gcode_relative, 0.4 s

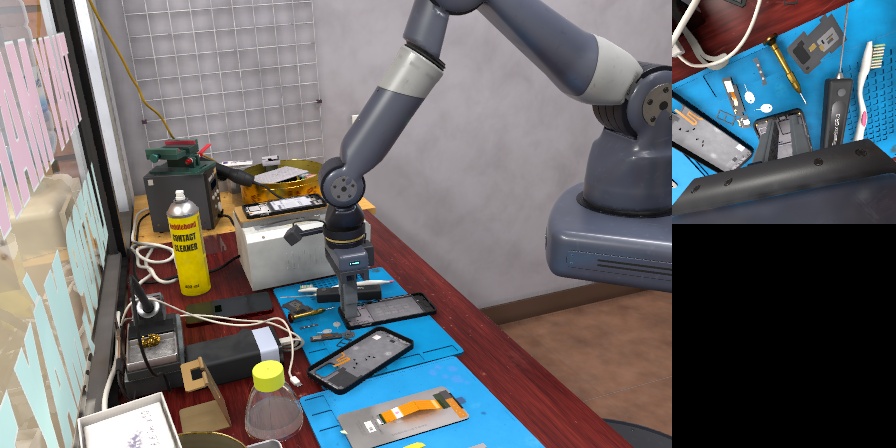R 463 277 23, 0 1 -100, 67 -74 0, 18. Camera 36 1056 517, 46 -81 -36, -88 -47 -7

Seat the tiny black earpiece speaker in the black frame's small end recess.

G91 G1 X-0.1 Y-0.2 Z-4.1
